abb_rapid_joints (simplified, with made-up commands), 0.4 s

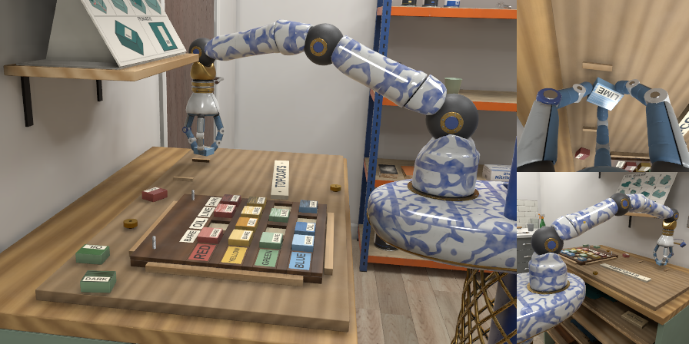R joints 11 58 -6 45 8 78 -173, 668 -139 68, -1 4 -100, -92 40 2, 38, tips 0 -26 146, 25 14 147, -24 13 147. Torso joints 544. Base. Camera 334 1241 418, 12 -95 -28, -99 -14 3
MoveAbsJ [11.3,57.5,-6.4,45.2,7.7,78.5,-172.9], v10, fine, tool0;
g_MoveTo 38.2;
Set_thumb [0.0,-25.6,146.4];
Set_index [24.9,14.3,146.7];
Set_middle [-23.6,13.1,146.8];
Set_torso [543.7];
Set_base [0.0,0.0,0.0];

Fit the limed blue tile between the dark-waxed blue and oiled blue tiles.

MoveAbsJ [6.9,38.0,-7.9,79.2,8.6,63.5,-161.9], v400, fine, tool0;
g_MoveTo 23.2;
Set_thumb [0.0,-23.7,145.9];
Set_index [20.2,12.2,145.4];
Set_middle [-18.4,11.7,145.5];
